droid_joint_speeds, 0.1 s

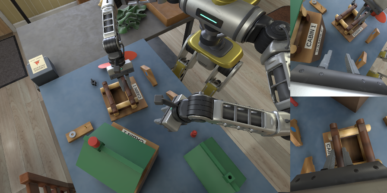R joints 76 53 -85 107 -91 59 -18, 459 -132 79, 17 45 -88, 94 -35 0, 23. L joints 79 46 -69 100 -84 77 -23, 483 112 185, 13 -48 -87, -97 -26 0, 42. Torso joints 358. Base. Camera 673 261 771, -31 -37 -88, -72 69 -4

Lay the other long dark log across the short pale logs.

[-0.05, -0.01, -0.03, -0.03, -0.04, -0.06, -0.03, 1.00, 0.00, 0.00, 0.00, 0.00, 0.00, 0.00, 0.00, 0.62, 0.000, 0.000, 0.000, 0.00]
